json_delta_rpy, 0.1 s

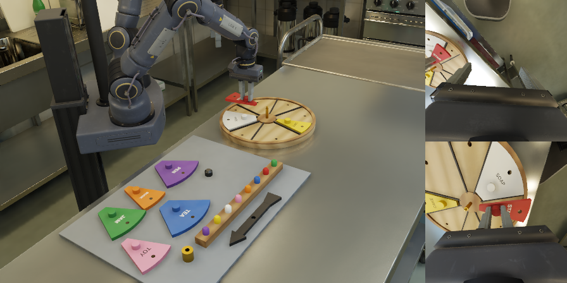R 474 -151 943, 0 0 -100, -78 63 0, 20. L 413 114 1078, 0 0 -100, 0 100 0, 110. Base. Camera 147 -1597 1666, 11 85 -52, 98 -17 -6

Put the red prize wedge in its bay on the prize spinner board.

{"right": {"position": {"x": 1.7, "y": 3.3, "z": -9.5}, "grip": 0.00}}
